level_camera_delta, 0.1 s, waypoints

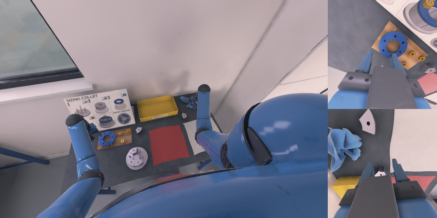R 260 773 545, 0 100 -1, 38 -1 -93, 56. L -463 759 311, 0 100 1, 80 0 59, 54. Base. Camera 876, 0 81 58, 100 0 0

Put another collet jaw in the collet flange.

R569513546501500500500 L501500500500499500500 B500500500
